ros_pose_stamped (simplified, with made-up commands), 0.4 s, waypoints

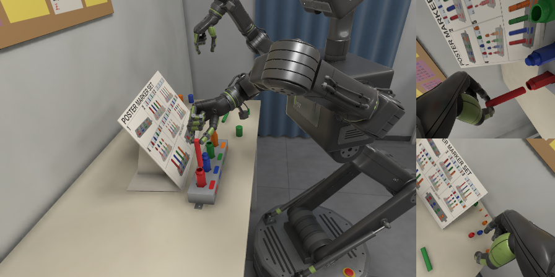R 339 -425 306, 1 -1 -100, 100 9 0, 27, tips 15 18 125, 15 76 126, 7 44 74, -10 40 66, -21 39 60. L 478 97 202, 49 78 -39, -85 53 0, 4, tips 15 -31 125, 16 -57 126, 7 -44 67, -10 -42 59, -22 -41 54. Base. Camera 544 728 599, -13 -84 -53, -98 20 -8
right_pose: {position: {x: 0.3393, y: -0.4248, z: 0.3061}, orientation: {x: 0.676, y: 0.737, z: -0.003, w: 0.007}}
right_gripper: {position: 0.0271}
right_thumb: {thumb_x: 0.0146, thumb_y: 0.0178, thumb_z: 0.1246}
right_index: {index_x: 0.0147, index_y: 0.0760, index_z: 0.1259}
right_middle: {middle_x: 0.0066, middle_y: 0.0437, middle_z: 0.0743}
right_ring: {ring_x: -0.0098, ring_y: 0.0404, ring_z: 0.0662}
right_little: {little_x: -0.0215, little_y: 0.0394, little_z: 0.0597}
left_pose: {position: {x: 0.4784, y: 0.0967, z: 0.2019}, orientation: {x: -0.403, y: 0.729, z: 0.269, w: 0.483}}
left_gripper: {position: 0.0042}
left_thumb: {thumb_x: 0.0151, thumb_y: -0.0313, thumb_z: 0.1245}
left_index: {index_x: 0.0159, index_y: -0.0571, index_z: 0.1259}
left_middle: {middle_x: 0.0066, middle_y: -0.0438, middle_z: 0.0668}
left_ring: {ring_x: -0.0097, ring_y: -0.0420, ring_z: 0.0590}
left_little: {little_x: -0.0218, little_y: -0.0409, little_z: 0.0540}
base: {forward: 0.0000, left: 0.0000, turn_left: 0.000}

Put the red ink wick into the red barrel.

right_pose: {position: {x: 0.3391, y: -0.4251, z: 0.3060}, orientation: {x: 0.676, y: 0.737, z: -0.003, w: 0.007}}
right_thumb: {thumb_x: 0.0147, thumb_y: 0.0179, thumb_z: 0.1247}
right_index: {index_x: 0.0147, index_y: 0.0760, index_z: 0.1258}
right_middle: {middle_x: 0.0066, middle_y: 0.0438, middle_z: 0.0744}
right_ring: {ring_x: -0.0098, ring_y: 0.0405, ring_z: 0.0664}
right_little: {little_x: -0.0208, little_y: 0.0396, little_z: 0.0596}
left_pose: {position: {x: 0.4799, y: 0.0937, z: 0.1697}, orientation: {x: -0.400, y: 0.720, z: 0.272, w: 0.498}}
left_gripper: {position: 0.0000}
left_thumb: {thumb_x: 0.0160, thumb_y: -0.0384, thumb_z: 0.1233}
left_index: {index_x: 0.0170, index_y: -0.0504, index_z: 0.1238}
left_middle: {middle_x: 0.0065, middle_y: -0.0437, middle_z: 0.0664}
left_ring: {ring_x: -0.0098, ring_y: -0.0421, ring_z: 0.0584}
left_little: {little_x: -0.0215, little_y: -0.0409, little_z: 0.0542}
base: {forward: 0.0001, left: 0.0000, turn_left: 0.000}
